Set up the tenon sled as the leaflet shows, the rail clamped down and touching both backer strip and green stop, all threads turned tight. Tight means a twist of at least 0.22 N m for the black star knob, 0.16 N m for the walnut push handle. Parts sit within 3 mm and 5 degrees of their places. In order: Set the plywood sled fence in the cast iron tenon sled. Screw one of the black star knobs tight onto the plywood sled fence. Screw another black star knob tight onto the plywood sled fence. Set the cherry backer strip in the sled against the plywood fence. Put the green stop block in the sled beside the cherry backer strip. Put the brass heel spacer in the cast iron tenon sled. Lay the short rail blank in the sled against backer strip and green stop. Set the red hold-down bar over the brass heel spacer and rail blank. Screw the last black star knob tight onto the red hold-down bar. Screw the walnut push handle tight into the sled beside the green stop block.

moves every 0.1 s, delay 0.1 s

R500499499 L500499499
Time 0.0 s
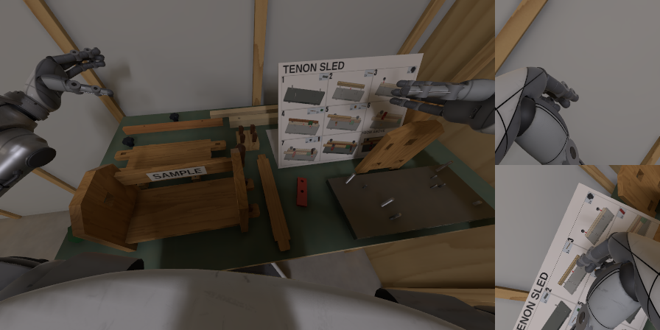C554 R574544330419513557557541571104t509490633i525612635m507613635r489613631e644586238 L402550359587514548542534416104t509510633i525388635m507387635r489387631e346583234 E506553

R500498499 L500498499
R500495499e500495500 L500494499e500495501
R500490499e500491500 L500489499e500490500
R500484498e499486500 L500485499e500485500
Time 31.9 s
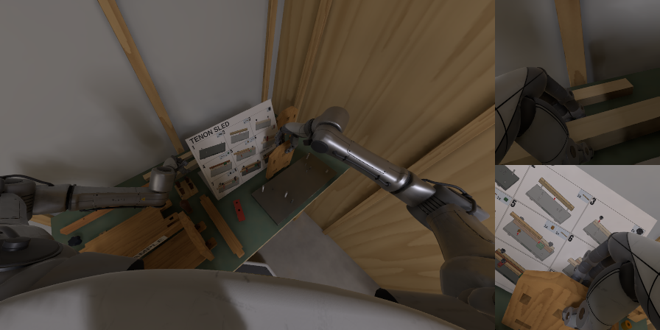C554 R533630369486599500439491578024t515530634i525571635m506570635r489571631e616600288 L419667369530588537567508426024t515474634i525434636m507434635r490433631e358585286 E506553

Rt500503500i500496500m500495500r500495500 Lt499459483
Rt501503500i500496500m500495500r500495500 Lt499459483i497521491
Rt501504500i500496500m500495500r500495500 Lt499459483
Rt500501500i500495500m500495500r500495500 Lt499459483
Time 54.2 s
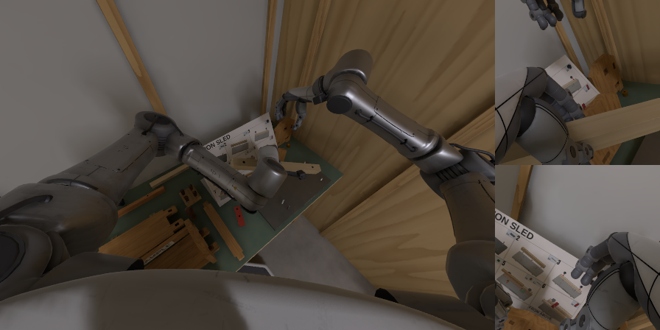C554 R530595368489599498438494578055t513515634i525587635m506587636r488587631e616580300 L518626346520594526506525403024t515474634i524434636m506434635r489434631e429581335 E506553

L460457527504509506500t493459483e448453500
L460458527504509505500t493459483e446454493
L460459528503509505500t493459483e447452488
L460460531504511505500t493459483e447455482
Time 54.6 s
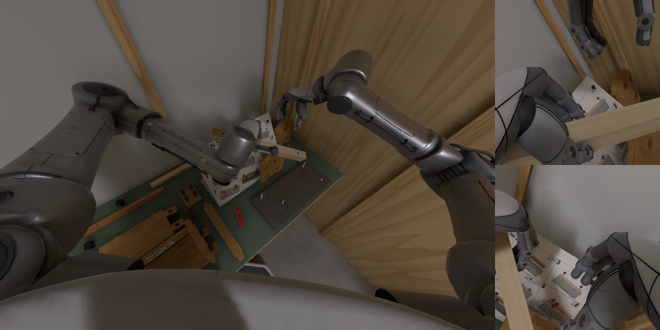C554 R530595368489599499438494578055t513515634i525587635m506587636r488587631e617580300 L499607360516594529488531406024t515474634i524434636m506434635r489434631e401556335 E506553

L462464536504514505500t493459483e445460475
L466470542505518504500t493459483e450466471
L472480546505522502500t493459483e460476472
L477487546506524501500t493459483
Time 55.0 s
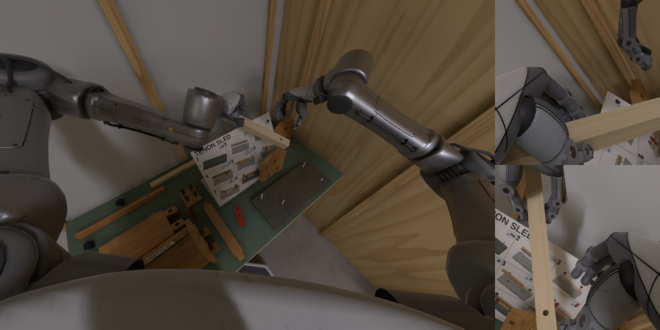C554 R530595368489599499438494578055t513515634i525587635m506587636r488587631e617580300 L486595378517594531463535414024t515474634i524434636m506434635r489434631e381541323 E506553

L484495540505521500500t493459483
L491500532504517499500t493459483
L496501521503512499500t493459483
L499501511502507499500t493459483
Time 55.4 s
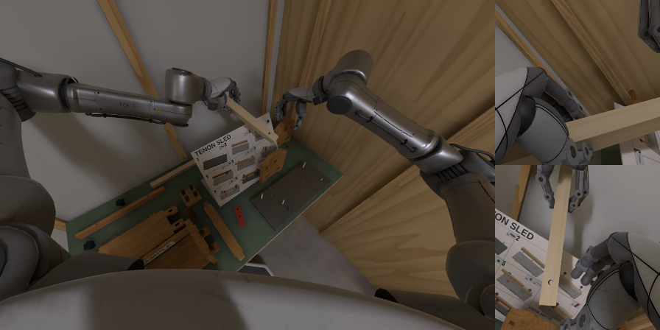C554 R530596368489599498438494578055t513515634i525587635m506587636r488587631e617580299 L481594391524592531443539428024t515474634i524434636m506434635r489434631e376540319 E506553

L500500503501503499500t493459483
Lt493459483
Lt493459483
Lt493459483
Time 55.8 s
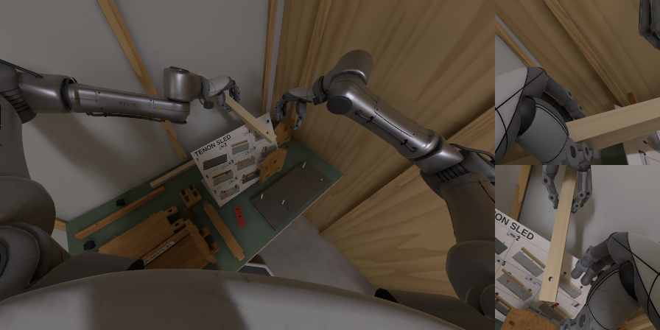C554 R530595368489599499438494578055t513515634i525587635m506587636r488587631e617580300 L481595393526591531440540431024t515474634i524434636m506434635r489434631e376541319 E506553

Lt493459483
Lt493459483
L502499499t493459483
L503499499t493459483m500512495
Lt493459483
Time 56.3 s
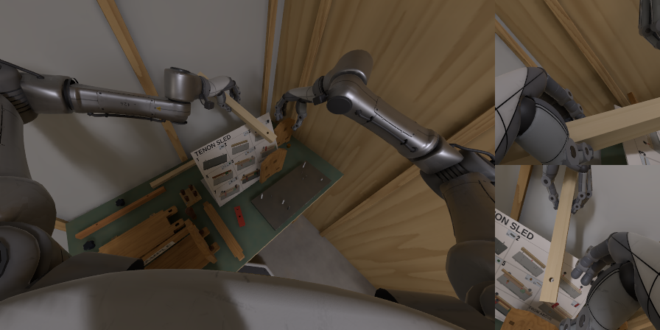C554 R530596368489599498438494578055t513515634i525587635m506587636r488587631e617580299 L482595393526591531440540431024t515474634i524434636m506434635r489434631e376541319 E506553

Lt493459483
Lt493459483
Lt493459483
Lt493459483 B499501499
Lt493459483 B494506499
Lt493459483 B490511500
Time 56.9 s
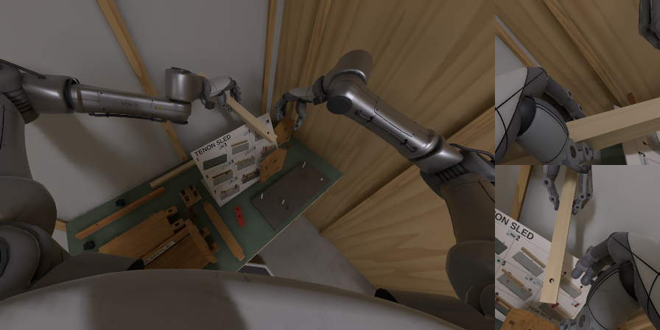C554 R530596368489599498438494578055t513515634i525587635m506587636r488587631e616580299 L481595393526592531440540431024t515474634i524434636m506434635r489434631e375541319 E506553

L498497496t493459483i498522490 B491510500
Lt493459483
Lt493459483 B498501501
Lt493459483i498521491 B499501501
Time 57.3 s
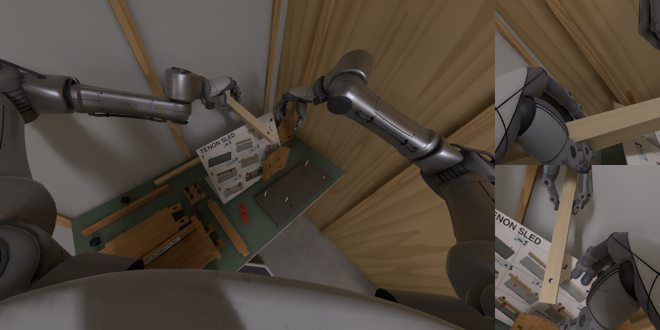C553 R530595368490599499438494578055t513515634i525587635m506587636r488587631e619580301 L482595394527591531440541431024t515474634i524434635m506434635r489434631e378541321 E506553

Lt493459483 B499502500
Lt493459483 B498502499
Lt493459483 B496503500
Lt493459483i497520492 B496504500
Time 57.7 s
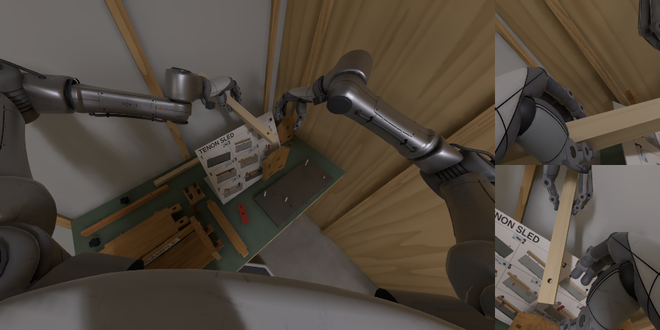C554 R530596368489599498438494578055t513515634i525587635m506587636r488587631e616580299 L482595393526592531440540431024t515474634i525435635m507434635r489434631e376541319 E506553

Lt493459483 B496505500
Lt493459483 B495505500
Lt493459483 B494505500
Lt493459483 B494506500
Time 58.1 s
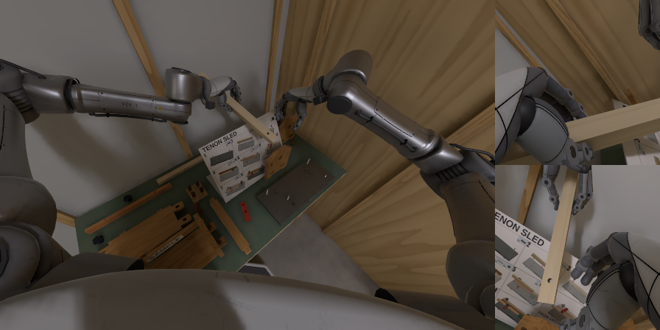C554 R530596368489599498438495578055t513515634i525587635m506587636r488587631e617580299 L482595393526591531440540431024t515474634i525434636m507434635r489434631e376541319 E506553

Lt493459483 B494507500
Lt493459483 B494507500
Lt493459483 B493507500
Lt493459483 B493507500
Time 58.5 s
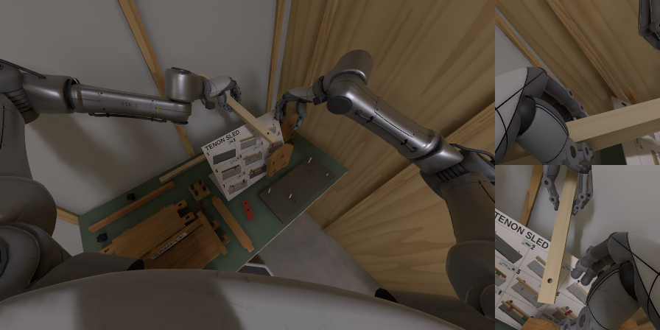C554 R530595368489599499438494578055t513515634i525587635m506587636r488587631e617580299 L482595393526591531440541431024t515474634i525434636m507434635r489434631e376541320 E506553

Lt493459483 B492508500
Lt493459483 B492508500
Lt493459483 B492508500
Lt493459483 B493508500
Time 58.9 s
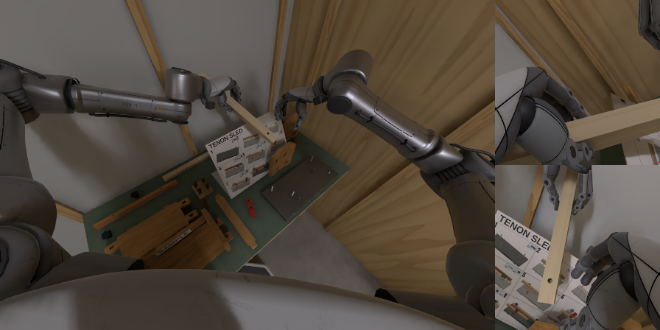C554 R530596368489599498438494578055t513515634i525587635m506587636r488587631e617580300 L482595393526591531440540431024t515474634i525434636m507434635r489434631e377541320 E506553

Lt493459483 B493508500
L500499499t493459483 B493508500
Lt493459483 B492507500
Lt493459483 B493507500
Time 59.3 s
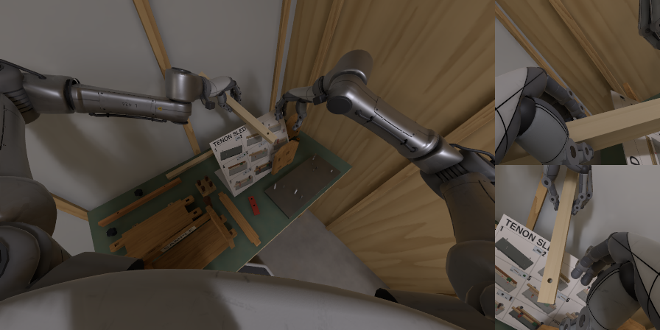C554 R530596368489599498438495578055t513515634i525587635m506587636r488587631e617580299 L482595393526591531440540431024t515474634i525434636m507434635r489434631e376541319 E506553

Lt493459483 B493507500
Lt493459483 B493507500
Lt493459483 B494507500
Lt493459483 B495506500
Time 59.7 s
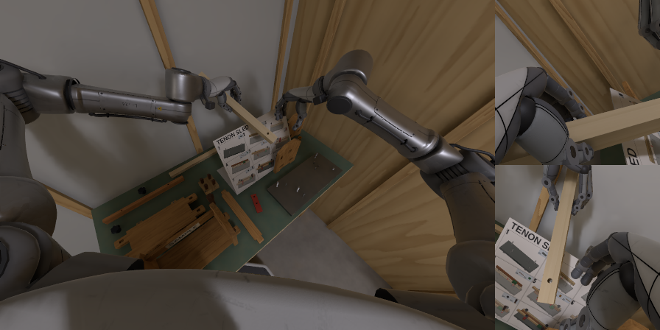C554 R530596368489599498438494578055t513515634i525587635m506587636r488587631e617580300 L482595393526591531440540431024t515474634i525434636m507434635r489434631e377541320 E506553

Lt493459483 B495505500
Lt493459483 B495505501
Lt493459483 B495505500
Lt493459483 B496504500
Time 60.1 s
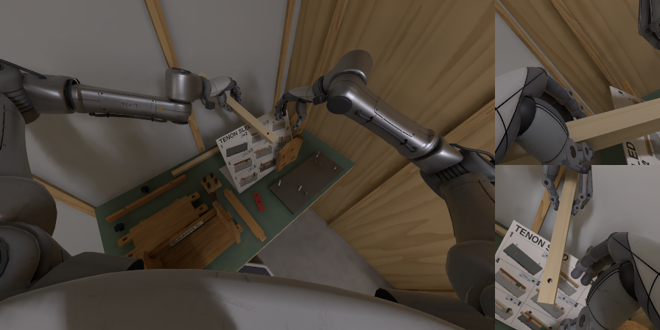C554 R530596368489599498438494578055t513515634i525587635m506587636r488587631e617580300 L482595393526591531440540431024t515474634i525434636m507434635r489434631e377541320 E506553

Lt493459483 B497503500
Lt493459483 B498502500
Lt493459483 B498502500
Lt493459483
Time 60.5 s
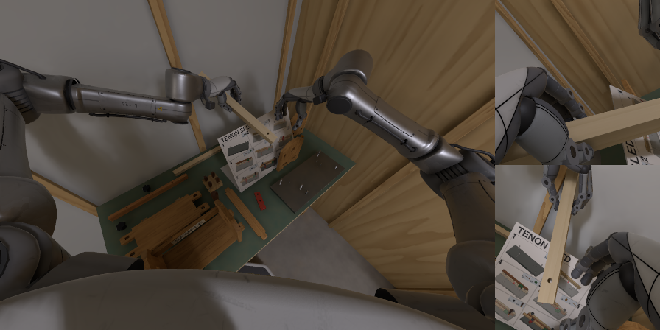C554 R530596368489599498438495578055t513515634i525587635m506587636r488587631e617580299 L482595393526591531440540431024t515474634i525434636m507434635r489434631e376541320 E506553

Lt493459483
Lt493459483
Lt493459483
Lt493459483
Lt493459483
Lt493459483
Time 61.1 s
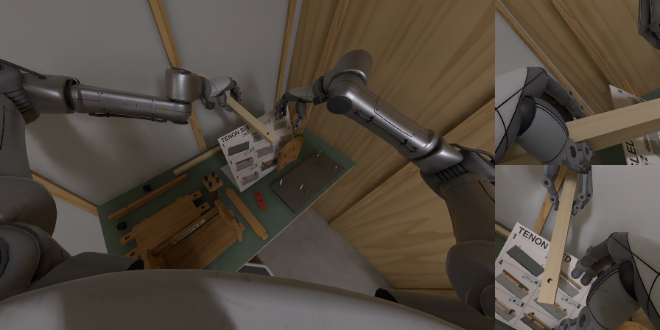C554 R530596368489599498438494578055t513515634i525587635m506587636r488587631e617580299 L482595393526591531440540431024t515474634i525434636m507434635r489434631e376541320 E506553

Lt493459483
Lt493459483
Lt493459483
Lt493459483
Lt493459483
Lt493459483
Lt493459483
Lt493459483
Lt493459483
Lt493459483
Lt493459483
Lt493459483
Lt493459483
Lt493459483
Lt493459483
Lt493459483
Lt493459483
Lt493459483
Lt493459483
Lt493459483
L502500497t493459483
L505503493500500501500t493459483
L510509486500499502500t493459483
L518516478500498503500t493459483
L526524471500497503500t493459483
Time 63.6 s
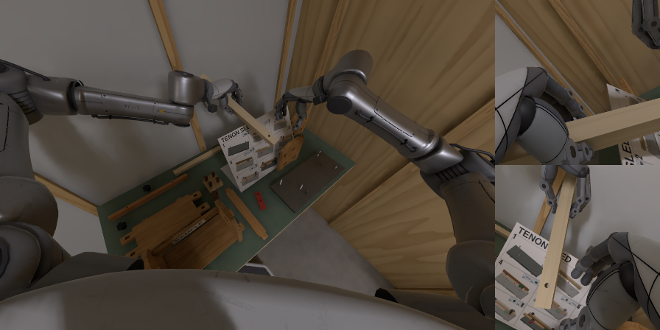C554 R530596368489599498438495578055t513515634i525587635m506587636r488587631e617580299 L485599390524592531440539430024t515474634i525434636m507434635r489433631e379545322 E506553

L532531466499494502500t493459483
L536536464497489500500t493459483e533536520
L538538464496484498500t493459483
L540539466495479495500t493459483
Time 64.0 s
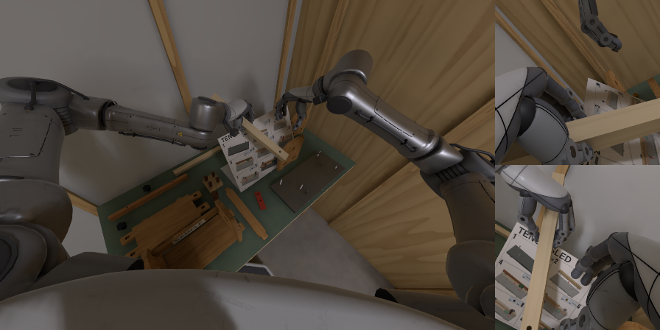C554 R530596368489599498438495578055t513515634i525587635m506587636r488587631e617580300 L498613376519593531449536422024t515474634i525434636m507434635r489433631e391560329 E506553

L540540468494473491500t493459483e559562512
L541541471492469489500t493459483e567566504
L543541475492466487500t493459483e573567495
L547539481492466486500t493459483e576563486
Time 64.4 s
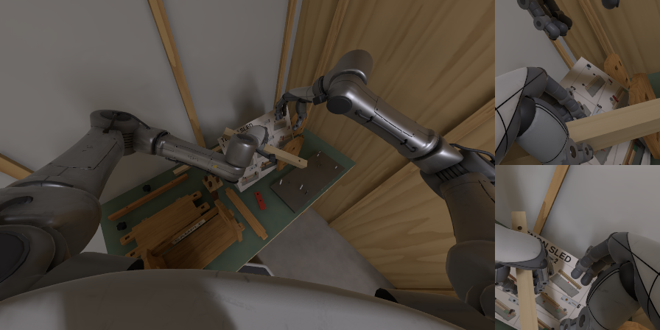C554 R530596368489599498438495578055t513515634i525587635m506587636r488587631e617580300 L515630364520594529489531406024t515474634i525434636m507434635r489433631e418588331 E506553

L550536489494469486500t493459483e575553479
L553532497495472486500t493459483e574540476
L555528505497476486500t493459483e572527476
L555524512498480487500t493459483i497521491e568515477
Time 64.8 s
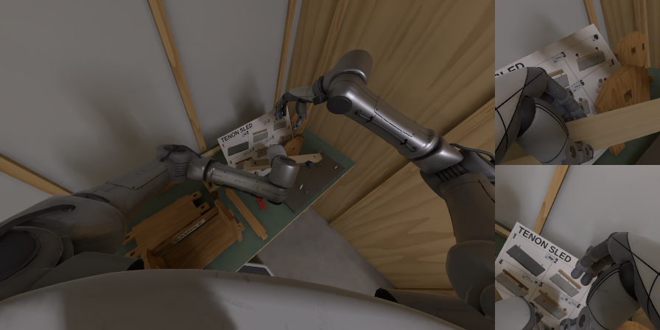C554 R530596368489599498438494578055t513515634i525587635m506587636r488587631e616580300 L537646361526592530536519409024t515474634i525434636m507434635r489433631e449606322 E506553

L554520516499483487500t493459483e566502481
L549518516499486488500t493459483e560487488
L539517513500489490500t493459483i496519492e551480493
L525516509500492493500t493459483e537481495
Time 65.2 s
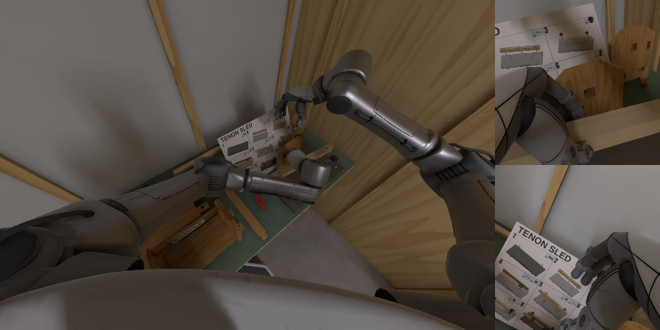C554 R530596368489599498438494578055t513515634i525587635m506587636r488587631e616580300 L559655368533588534559509420024t515474634i527435635m507434635r489433631e474603315 E506553

L511514505t493459483e522487497
L502509502500499498500t493459483i496520492e510492500
L498504500t493459483e504496501
Lt493459483
